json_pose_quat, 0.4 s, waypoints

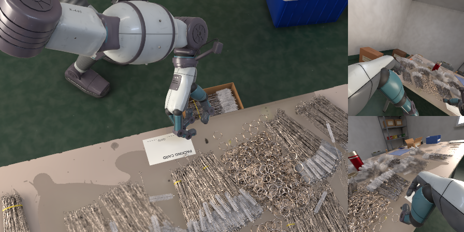R 682 -449 46, 63 -13 -76, -24 -97 -3, 14, tips 24 33 134, 26 82 135, 9 54 93. L 692 4 244, 2 -81 -59, -99 5 -10, 119, tips 21 13 152, 30 -130 154, 6 -130 154. Camera 858 -1028 1206, -19 44 -88, 88 48 5
{"right": {"position": [0.682, -0.449, 0.046], "rotation": [0.029, 0.931, -0.116, 0.344], "gripper": 0.014, "thumb": [0.024, 0.033, 0.134], "index": [0.026, 0.082, 0.135], "middle": [0.009, 0.054, 0.093]}, "left": {"position": [0.692, 0.004, 0.244], "rotation": [0.295, 0.597, -0.662, 0.343], "gripper": 0.119, "thumb": [0.021, 0.013, 0.152], "index": [0.030, -0.130, 0.154], "middle": [0.006, -0.130, 0.154]}}

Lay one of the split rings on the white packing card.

{"right": {"position": [0.710, -0.406, 0.020], "rotation": [0.029, 0.933, -0.111, 0.342], "gripper": 0.016, "thumb": [0.024, 0.032, 0.134], "index": [0.025, 0.083, 0.135]}, "left": {"position": [0.693, 0.004, 0.243], "rotation": [0.295, 0.597, -0.662, 0.344]}}
